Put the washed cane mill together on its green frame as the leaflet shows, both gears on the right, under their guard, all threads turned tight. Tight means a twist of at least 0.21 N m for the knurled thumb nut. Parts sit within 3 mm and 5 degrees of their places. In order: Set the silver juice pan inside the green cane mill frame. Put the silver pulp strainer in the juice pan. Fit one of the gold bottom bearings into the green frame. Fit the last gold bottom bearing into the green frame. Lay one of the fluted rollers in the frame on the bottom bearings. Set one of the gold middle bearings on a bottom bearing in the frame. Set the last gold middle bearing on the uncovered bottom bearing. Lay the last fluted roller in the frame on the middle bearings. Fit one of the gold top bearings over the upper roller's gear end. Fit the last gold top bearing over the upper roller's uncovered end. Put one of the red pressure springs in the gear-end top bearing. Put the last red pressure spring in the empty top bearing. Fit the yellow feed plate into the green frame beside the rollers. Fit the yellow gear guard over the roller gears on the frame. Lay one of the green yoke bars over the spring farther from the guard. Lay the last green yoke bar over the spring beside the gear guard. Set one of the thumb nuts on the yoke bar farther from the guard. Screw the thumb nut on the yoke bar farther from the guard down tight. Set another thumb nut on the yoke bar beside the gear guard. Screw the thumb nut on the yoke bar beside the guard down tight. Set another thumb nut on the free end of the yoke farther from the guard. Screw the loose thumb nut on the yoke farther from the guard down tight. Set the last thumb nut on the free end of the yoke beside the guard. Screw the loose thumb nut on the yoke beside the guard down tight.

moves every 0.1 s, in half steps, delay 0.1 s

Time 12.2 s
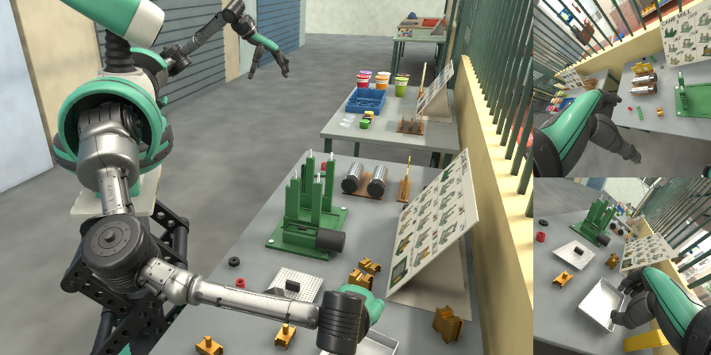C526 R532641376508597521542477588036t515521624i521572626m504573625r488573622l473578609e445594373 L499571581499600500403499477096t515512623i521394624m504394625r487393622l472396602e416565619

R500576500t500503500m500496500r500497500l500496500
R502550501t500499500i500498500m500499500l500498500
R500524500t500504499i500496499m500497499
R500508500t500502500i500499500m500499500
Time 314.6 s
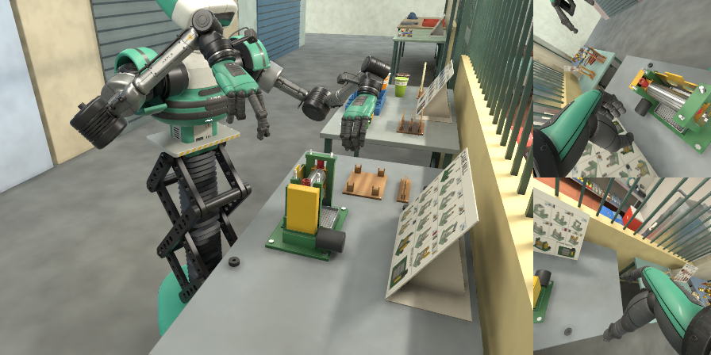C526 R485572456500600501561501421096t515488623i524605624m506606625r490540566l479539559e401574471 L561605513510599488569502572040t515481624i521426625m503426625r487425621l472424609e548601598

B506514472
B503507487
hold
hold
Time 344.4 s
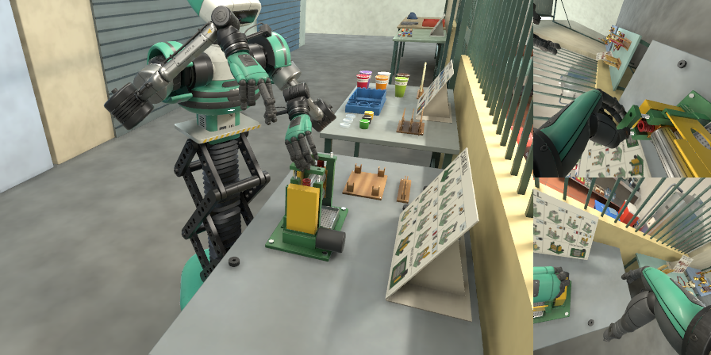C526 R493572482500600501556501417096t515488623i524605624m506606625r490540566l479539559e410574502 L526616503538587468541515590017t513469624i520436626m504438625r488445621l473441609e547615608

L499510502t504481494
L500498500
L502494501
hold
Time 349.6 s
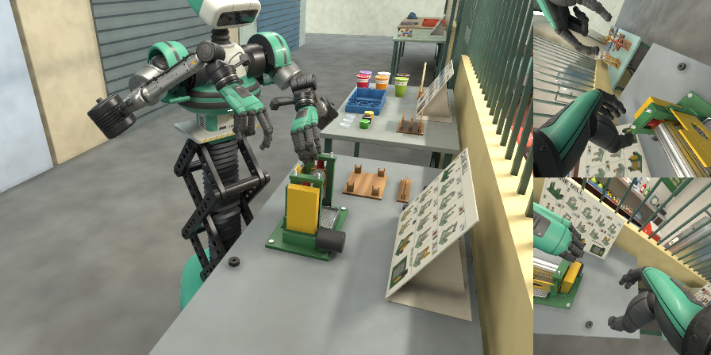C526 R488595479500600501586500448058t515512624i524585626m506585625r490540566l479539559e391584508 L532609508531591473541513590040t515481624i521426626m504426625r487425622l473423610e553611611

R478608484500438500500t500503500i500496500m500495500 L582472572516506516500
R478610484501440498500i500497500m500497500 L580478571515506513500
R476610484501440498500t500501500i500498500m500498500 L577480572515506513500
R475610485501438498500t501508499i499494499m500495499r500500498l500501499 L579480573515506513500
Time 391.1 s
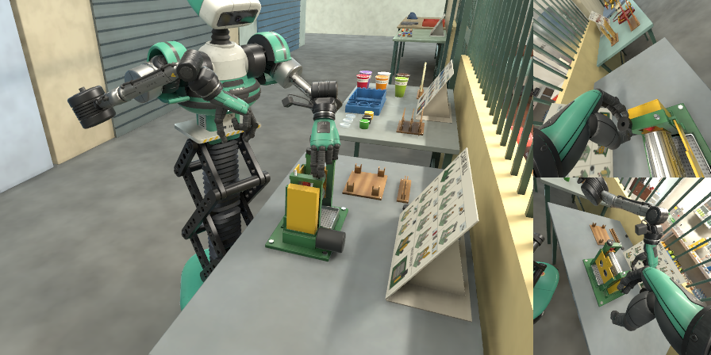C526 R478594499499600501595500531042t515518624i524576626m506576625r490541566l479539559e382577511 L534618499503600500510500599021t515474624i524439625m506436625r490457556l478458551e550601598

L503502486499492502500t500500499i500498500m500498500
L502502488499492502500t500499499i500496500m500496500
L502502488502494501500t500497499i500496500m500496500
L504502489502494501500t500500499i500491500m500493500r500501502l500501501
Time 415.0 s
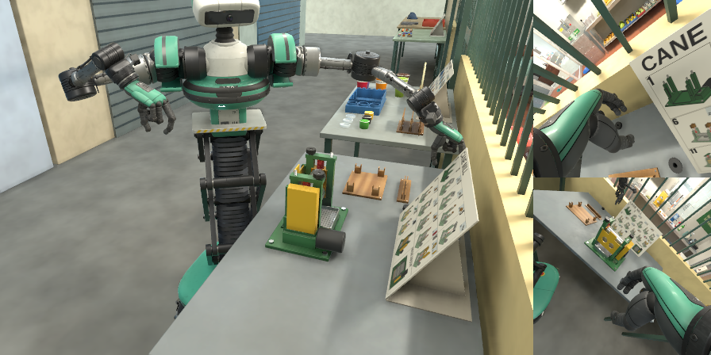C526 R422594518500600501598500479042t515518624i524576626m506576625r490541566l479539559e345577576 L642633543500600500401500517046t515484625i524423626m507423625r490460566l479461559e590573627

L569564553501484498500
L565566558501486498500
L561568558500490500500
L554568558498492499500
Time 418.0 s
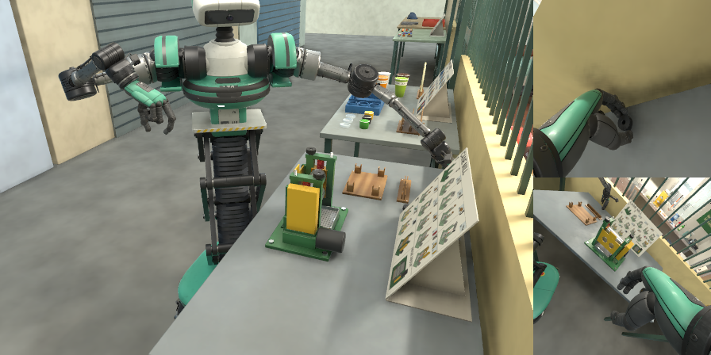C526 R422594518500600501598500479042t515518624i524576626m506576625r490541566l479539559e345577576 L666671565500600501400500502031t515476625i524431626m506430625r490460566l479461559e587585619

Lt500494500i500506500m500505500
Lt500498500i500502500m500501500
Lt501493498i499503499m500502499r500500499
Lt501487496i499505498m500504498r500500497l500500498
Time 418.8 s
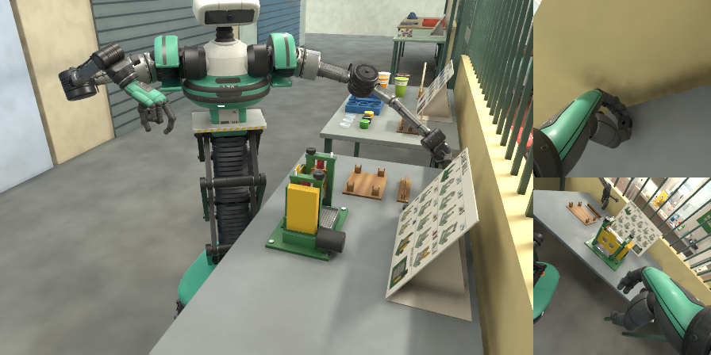C526 R422594518500600501598500479042t515518624i524576626m506576625r490541566l479539559e345577576 L666671565500600501400500502021t515471624i524437625m506433625r490460563l480461557e587585619

Lr500500497l500500498
Lr500500497l500500498
L500496500t500490498i499505499m500506499l500500498
L498482499r500499498l500499498
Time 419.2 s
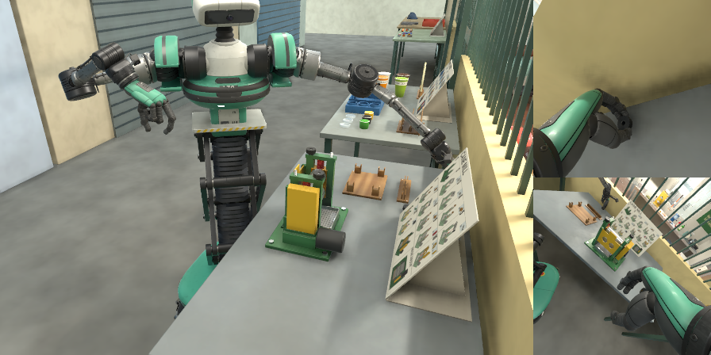C526 R422594518500600501598500479042t515518624i524576626m506576625r490541566l479539559e345577576 L666671565500600501400500502021t515471624i524437625m506434625r491460559l479461554e587585619

L495464496m500506498
L483446482500504500500r499499498l500499499
L468432468500506500500
L455424458500508500500t501488497r499499499l500499499
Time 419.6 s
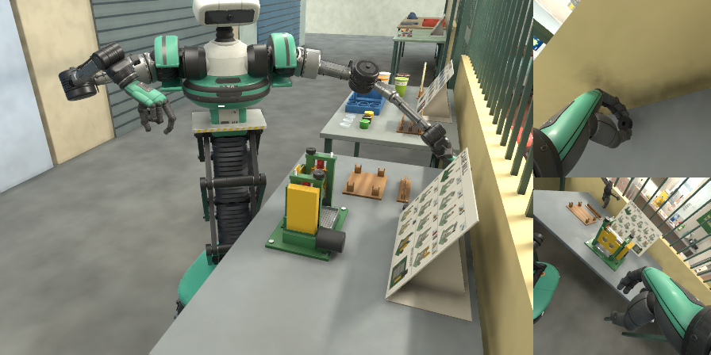C526 R422594518500600501598500479042t515518624i524576626m506576625r490541566l479539559e345577576 L664665563500600501400500503022t515472625i524437626m506434625r490459557l479460552e588581623

L447420451500510500500t501487496i499506498r500498499
L440422446502512501500t501485496m500507497l500499499
L436426445501512503500i499507498
L434428444499512502500m499508497
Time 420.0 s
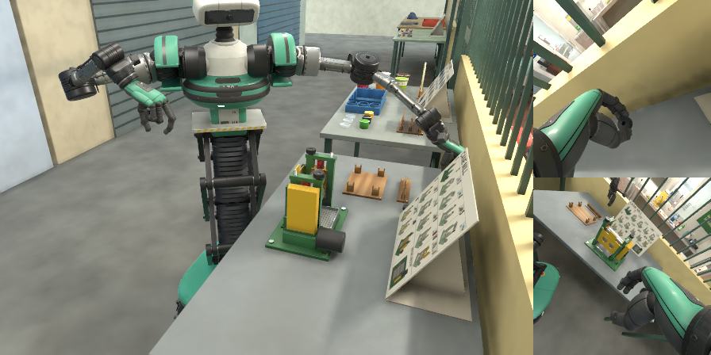C526 R422594518500600501598500479042t515518624i524576626m506576625r490541566l479539559e345577576 L652646552501600501401501512021t515471624i524437625m507434625r490457556l478458551e590574628

L432430444499512502500
L429432442499512502500
L426434444500512500500
L425436446502512501500
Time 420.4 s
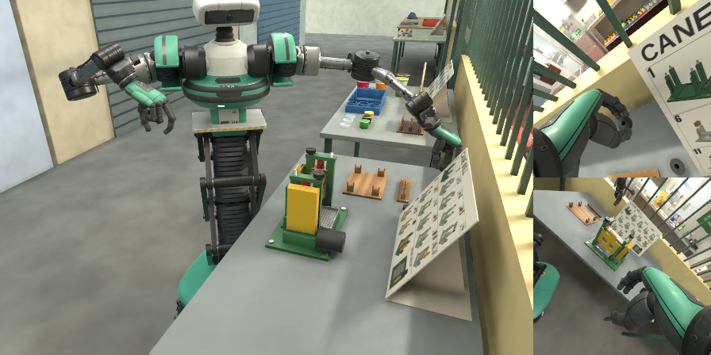C526 R422594518500600501598500479042t515518624i524576626m506576625r490541566l479539559e345577576 L637631540501600500402501520021t515471624i524437625m506434625r490457556l478458551e590573626

L425436446501512503500
L423438445499512502500
L423438447500512500500t500487497i499506499m500507498
L423440447500512500500t500489497i499505498m501506498e493494458
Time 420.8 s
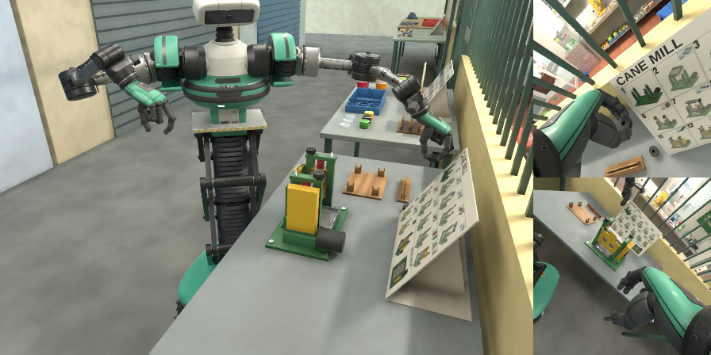C526 R422594518500600501598500479042t515518624i524576626m506576625r490541566l479539559e345577576 L621618528500600500404500529021t515471624i524437625m506434625r490457556l478458551e589573619

L420440448500514500500t500490497
L418440449500514500500
L418440449502514501500i499504499
L419440452502516501500
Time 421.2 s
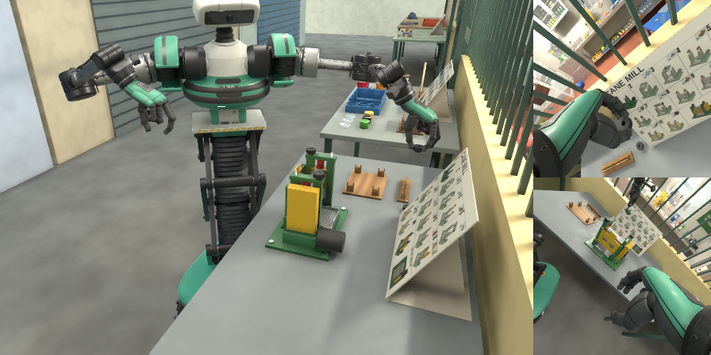C526 R422594518500600501598500479042t515518624i524576626m506576625r490541566l479539559e345577576 L606606518501600501407501537022t515472624i524437625m507434625r490457556l478458551e587572612

L418440454500518500500
L415442457499518502500
L415440459499518502500
L414438461500520500500e473476453
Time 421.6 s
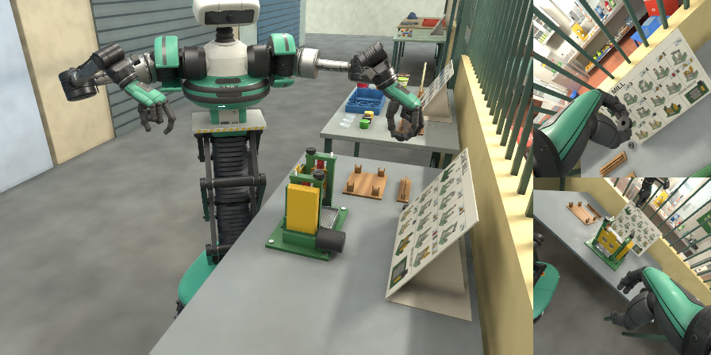C526 R422594518500600501598500479042t515518624i524576626m506576625r490541566l479539559e345577576 L586592507500600501413500550022t515472624i524437625m507434625r490457556l478458551e582570597

L415436465500524500500
L413432475500526500500
L416432487500530500500
L427428511500540500500
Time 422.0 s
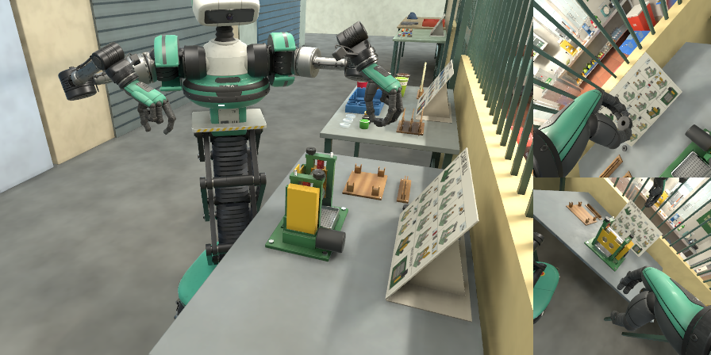C526 R422594518500600501598500479042t515518624i524576626m506576625r490541566l479539559e345576576 L568578501501600501424500565022t515472624i524437625m507434625r490457556l478458551e576564588

L443428538499546502500
L478440571499546502500
L511454592499542502500t501487497i499506499m499507498
L537472599499534502500t501486496i499506498m499508497
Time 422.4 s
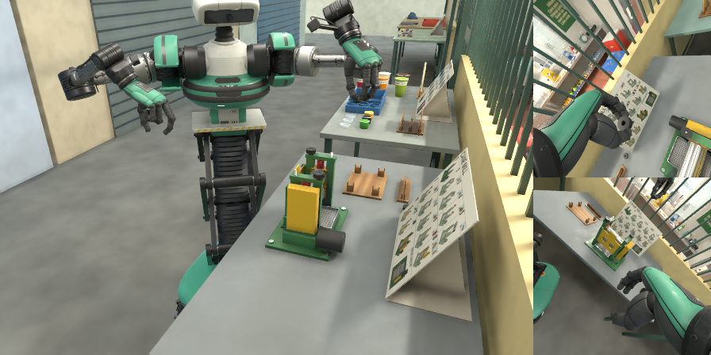C526 R422594518500600501598500479042t515518624i524576626m506576625r490541566l479539559e345576576 L558566508501600500445501584022t515472624i524437625m507434625r490457556l478458551e579562592

L544484590500528500500t501485496i499507498
L537492567502520501500
L525494544502512501500
L513496523t500487497i499505499m500507498
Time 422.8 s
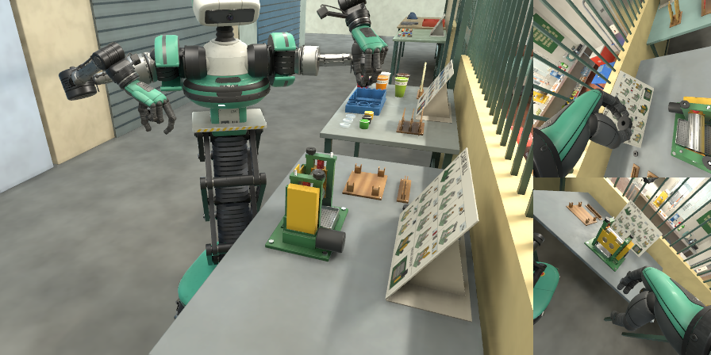C526 R422594518500600501598500479042t515518624i524576626m506576625r490541566l479539559e345576576 L566562527501600499465501594021t515472624i524437625m506434625r490457556l478458551e587564612

L506500508502502501500t500490498i499504499m500506498
L503500503
hold
hold
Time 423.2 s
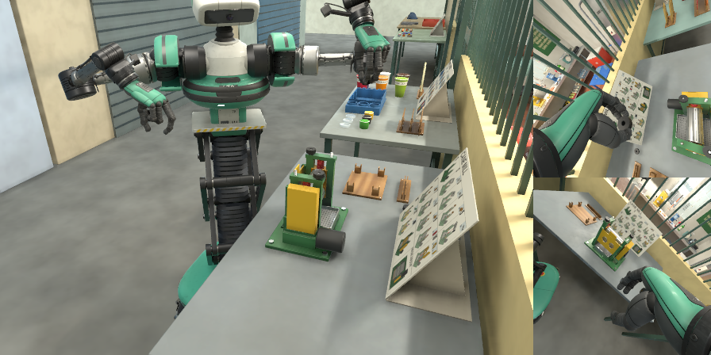C526 R422594518500600501598500479042t515518624i524576626m506576625r490541566l479539559e345576576 L567561529501600500467500594022t515472625i524437626m506434625r490457556l478458551e588564613

hold
hold
hold
L500500500 B501498507
B502495521
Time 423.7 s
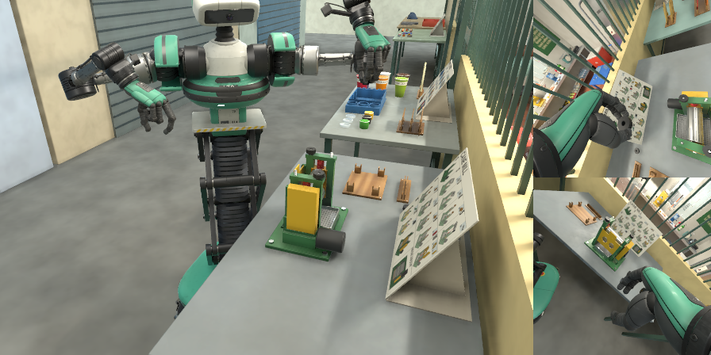C526 R422594518500600501598500480042t515518624i524576626m506576625r490541566l479539559e345576575 L568561530501600500466500594022t515472625i524437626m506434625r490457556l478458551e588564614

B503491535
B504488548
B505485559
B506483567
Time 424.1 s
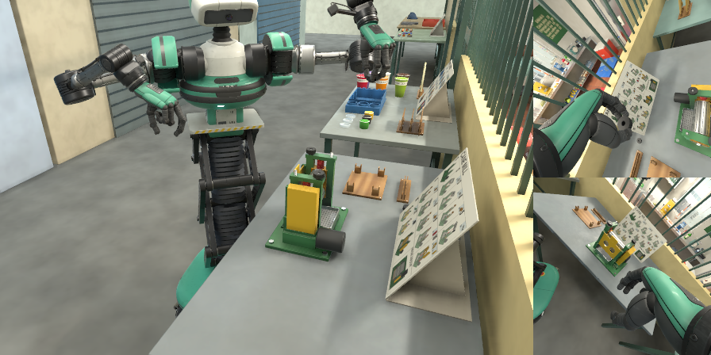C526 R431594512500600501600500491042t515518624i524576626m506576625r490541566l479539559e348576564 L574561541501600500456500590022t515472625i524437626m506434625r490457556l478458551e585564624

B507481572
B507481574
B507482573
B506483568
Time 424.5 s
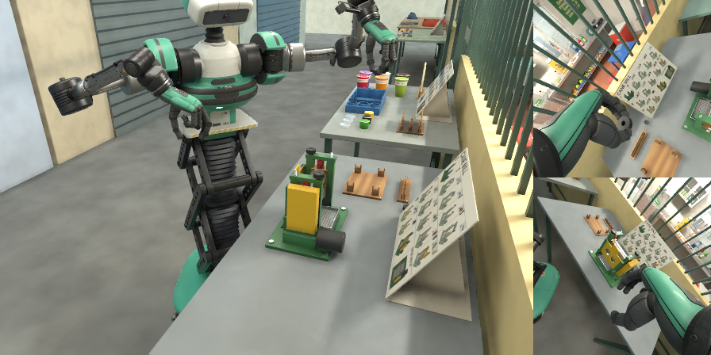C526 R450594504500600501599500512042t515518624i524576626m506576625r490541566l479539559e357576537 L583561562501600501438500578022t515472625i524437626m506434625r490457556l478458551e577564646

B505484560
B504487550
B503491537
B502494523
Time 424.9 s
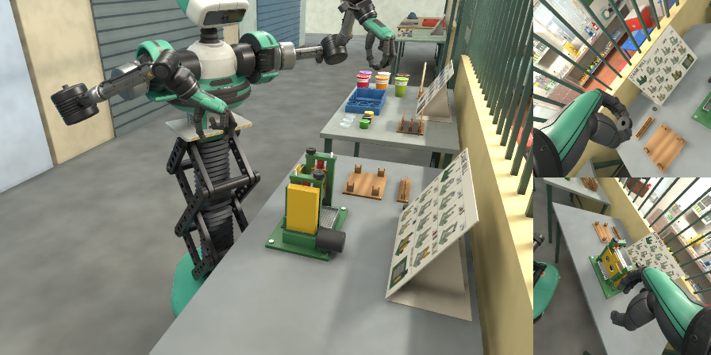C526 R466594500499600501595500530042t515518624i524576626m506576625r490541566l479539559e371576514 L587561581501600501425500566022t515472625i524437626m506434625r490457556l478458551e564564665

hold
hold
hold
L489512490500506500500
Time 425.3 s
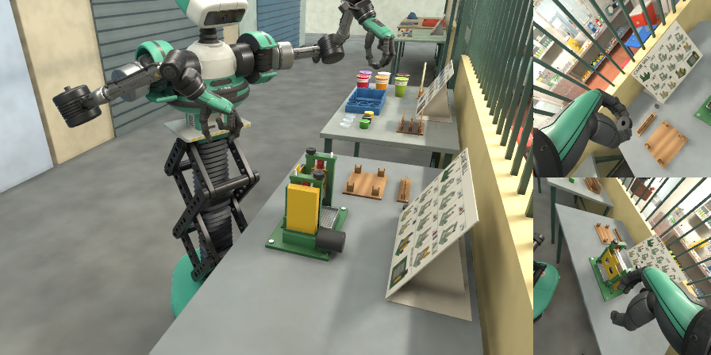C526 R468594500499600501595500531042t515518624i524576626m506576625r490541566l479539559e372576512 L588561583501600501424500565022t515472625i524437626m506434625r490457556l478458551e563564666

L475526475500512500500
L461544458500518500500
L451558444500524500500
L445566437497528501500
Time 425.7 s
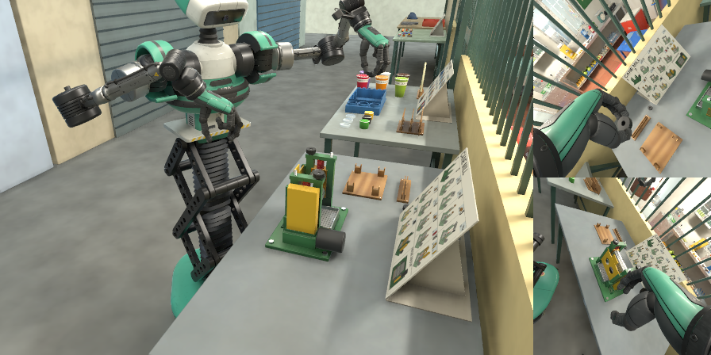C526 R468594500499600501595500531042t515518624i524576626m506576625r490541566l479539559e372576512 L582568577501600501431500572022t515472625i524437626m506434625r490457556l478458551e563565666

L441568436497530501500t500488497i499505499
L441568436499532502500t500486496i499506498m500507497
L441570436499530502500t500488497i499505498
L439570435497530501500t500487496i499506498e504522468
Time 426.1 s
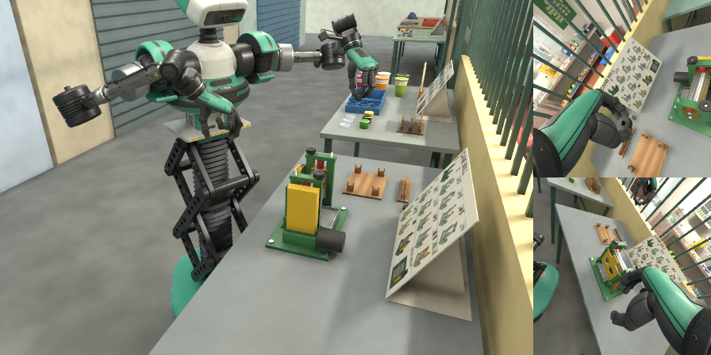C526 R468594500499600501595500531042t515518624i524576626m506576625r490541566l479539559e372576512 L570583563500600501449500586021t515472624i524437625m506434625r490457556l478458551e565570661

L439568435498530499500t500485496m500508497e504522463
L441568436498530499500e502526456
L441570436497530501500e499530451
L443568437497528501500
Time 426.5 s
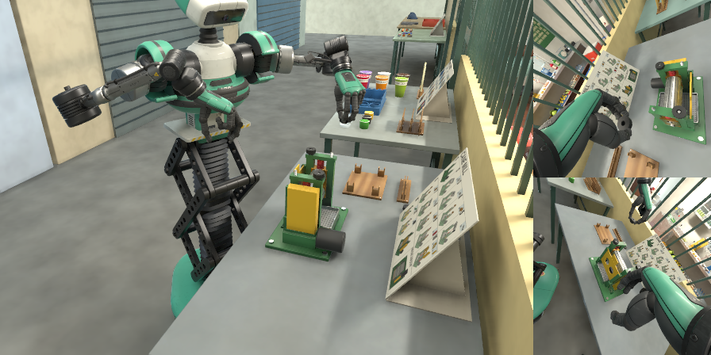C526 R468594500499600501595500531042t515518624i524576626m506576625r490541566l479539559e372576512 L555600547500600500472500596021t514472624i524437625m506434625r490457556l478458551e565577649

L449562443499526502500
L465550461500518500500
L482536479498510499500
L492520493
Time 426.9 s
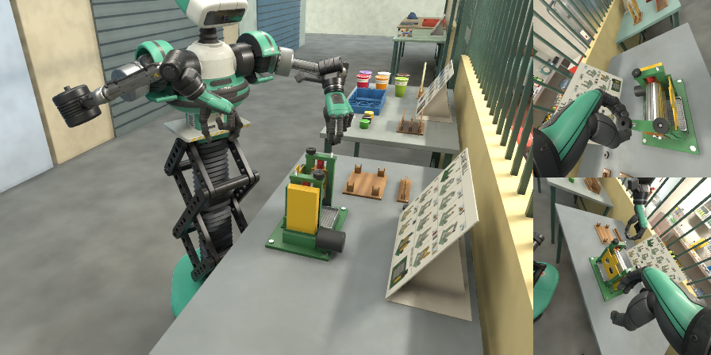C526 R468594500499600501595500531042t515518624i524576626m506576625r490541566l479539559e372576512 L548611537500600500486500599021t514472624i524437625m506434625r490457556l478458551e565582642

Lt500490498i499504499m500506498
L500502500
hold
L500500500t500489497
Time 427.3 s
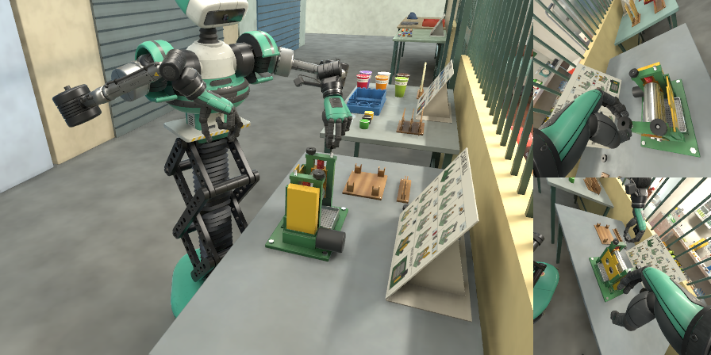C526 R468594500499600501595500531042t515518624i524576626m506576625r490541566l479539559e372576512 L547612537500600499486501599022t514472625i523437625m506434625r490457556l478458551e564583642

hold
hold
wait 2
L500502500
L503506499
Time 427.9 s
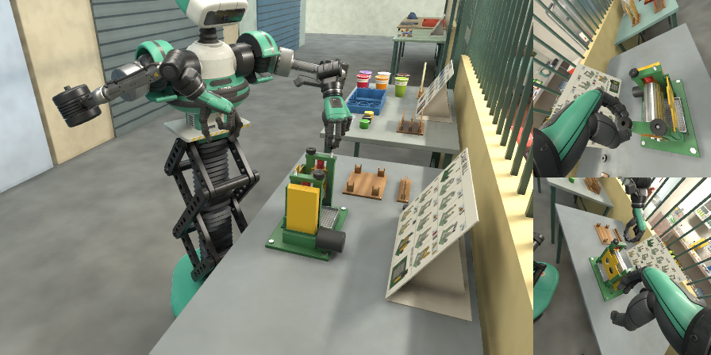C526 R468594500499600501595500531042t515518624i524576626m506576625r490541566l479539559e372576512 L547613537500600499486501599022t514472624i523437625m506434625r490457556l478458551e564583642

L505510497
L505510497
L503510497499504502500
L503510499499510502500
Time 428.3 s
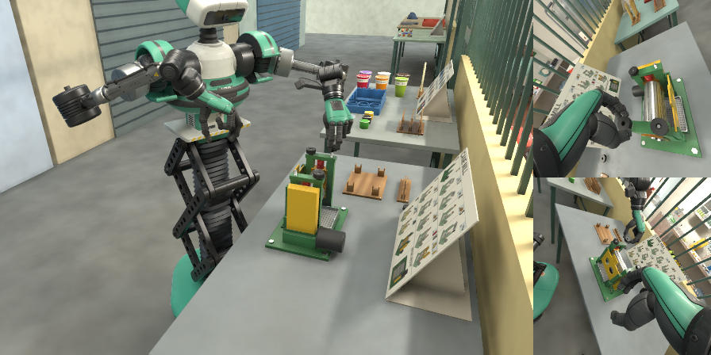C526 R468594500499600501595500531042t515518624i524576626m506576625r490541566l479539559e372576512 L548615537499600499486501599022t514472624i523437625m506434625r490457556l478458551e564584642

L502510501500516500500
L500510500500518500500
L500510500500520500500
L499508502500516500500
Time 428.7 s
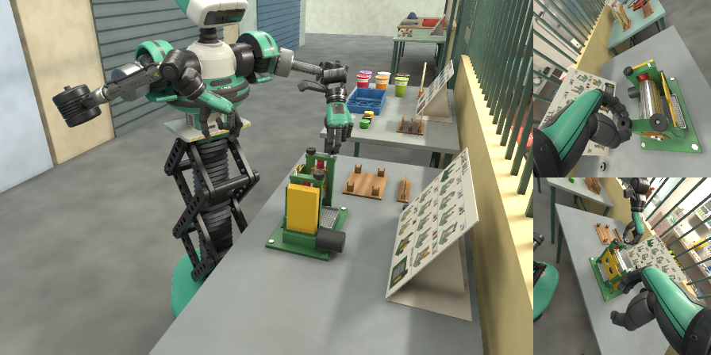C526 R468594500499600501595500531042t515518624i524576626m506576625r490541566l479539559e372576512 L548617537499600500500500600022t514472624i523437625m506434625r490457556l478458551e564585642

L499504502500508500500
L500500500
hold
hold
L499500496t500493498i500503499m500504498
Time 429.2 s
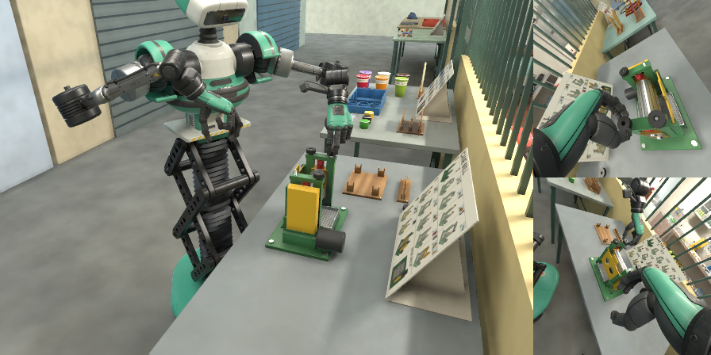C526 R468594500499600501595500531042t515518624i524576626m506576625r490541566l479539559e372576512 L548618537499600500503500600022t515472624i523437625m506434625r490457556l478458551e564585642

L501502492t500498500i500501500m500501500
L501502490501500498500t500499500i500499500m500499500
L500502487t500499500i500497501m500497501
L501502485t500500499i500496500m500496500
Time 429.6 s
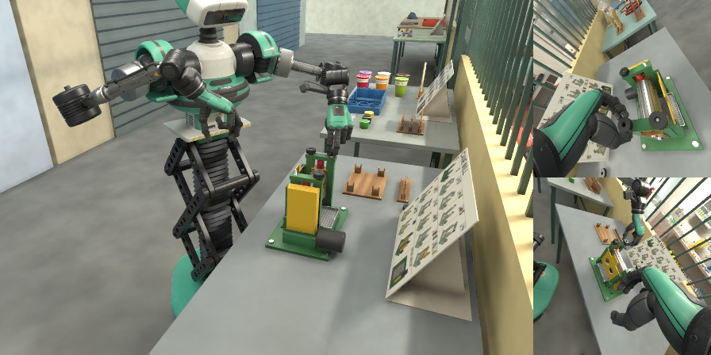C526 R467594501499600501595500531042t515518624i524576626m506576625r490541566l479539559e372576512 L548618536499600500503500600025t515476625i524437625m506434625r490457556l478458551e564585641

L501504485t500499499i500496500m500496500
L503504486t500500499i500492500m500494500r500501502l500501501
L502504488t500503499i500488500m500489500r500501504l500502504
L501502492501500498500t500508499i500484500m500485500l500501503
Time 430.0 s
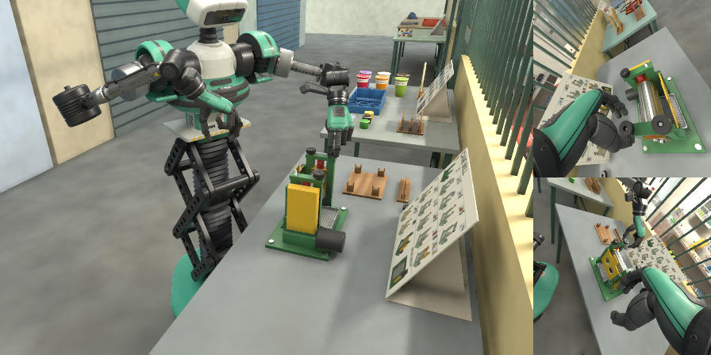C526 R467594501499600501595500531042t515518624i524576626m506576625r490541566l479539559e372576512 L549618533499600500503500600044t516486625i524428626m506426625r490458558l478459552e564585638

L500502494t499507499m500489500r500501506l501501505
Lt499506499m500495500
Lt500502500r500501505l500500503
Lt500499500i500499500r500500502l500500502
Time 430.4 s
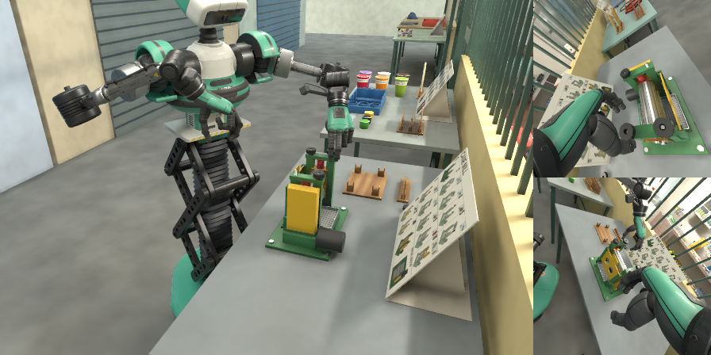C526 R468594500499600501595500531042t515518624i524576626m506576625r490541566l479539559e372576512 L549618532500600501503499600062t515493624i524416625m506416625r490459564l479460557e564585638

Lt500498501r500500502l500500502
L500500500
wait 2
Ll501501501
L508500494
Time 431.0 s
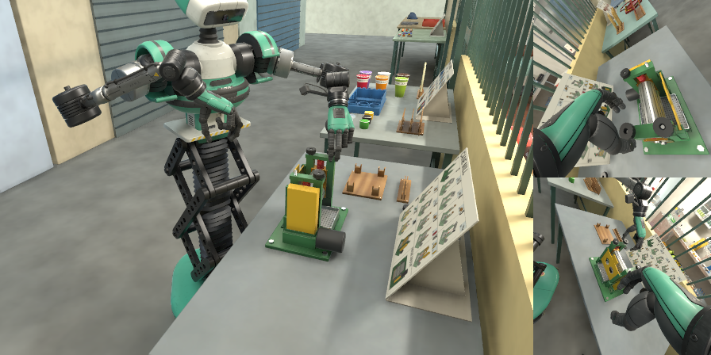C526 R468594500499600501595500531042t515518624i524576626m506576625r490541566l479539559e372576512 L549618532500600501503499600061t515491625i524416626m506416625r490459566l478460559e564585638

L523500482
L525500470t500499500
L513500460t499496500
L496500463t499493500
